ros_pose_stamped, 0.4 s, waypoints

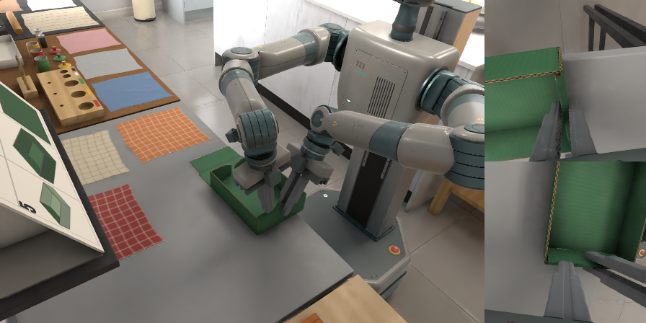R 622 105 875, -20 1 -98, -98 1 20, 0. L 561 103 828, 44 0 -90, 1 100 1, 11. Base. Camera 1086 564 1549, -49 -60 -64, -79 61 4
right_pose: {position: {x: 0.6219, y: 0.1048, z: 0.8747}, orientation: {x: 0.701, y: -0.706, z: -0.075, w: 0.071}}
right_gripper: {position: 0.0000}
left_pose: {position: {x: 0.5607, y: 0.1032, z: 0.8278}, orientation: {x: 0.003, y: 0.974, z: 0.003, w: 0.227}}
left_gripper: {position: 0.0114}
base: {forward: 0.0000, left: 0.0000, turn_left: 0.000}

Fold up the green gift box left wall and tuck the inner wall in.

right_pose: {position: {x: 0.6235, y: 0.1036, z: 0.8727}, orientation: {x: 0.701, y: -0.706, z: -0.073, w: 0.071}}
right_gripper: {position: 0.0002}
left_pose: {position: {x: 0.5607, y: 0.1029, z: 0.8262}, orientation: {x: 0.003, y: 0.975, z: 0.005, w: 0.223}}
left_gripper: {position: 0.0092}
base: {forward: -0.0001, left: 0.0001, turn_left: 0.000}
